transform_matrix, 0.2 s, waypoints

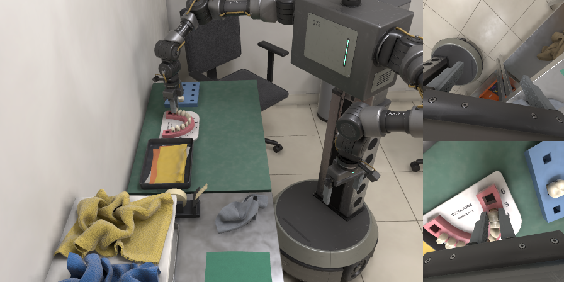R 483 -521 58, 0 0 -100, -79 -62 0, 20. L 379 328 148, 0 -1 -100, 99 -14 0, 108. Base. Camera 1190 850 1096, -42 -65 -63, -82 58 -5
right matrix: 0.616 -0.787 -0.001 0.483 -0.787 -0.616 -0.003 -0.521 0.002 0.003 -1.000 0.058; gripper: 0.020
left matrix: 0.143 0.990 -0.004 0.379 0.990 -0.143 -0.006 0.328 -0.007 -0.003 -1.000 0.148; gripper: 0.108
base: 0.000 0.000 0.000

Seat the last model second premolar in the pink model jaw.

right matrix: 0.616 -0.788 -0.003 0.482 -0.788 -0.616 -0.001 -0.520 -0.001 0.003 -1.000 0.054; gripper: 0.000
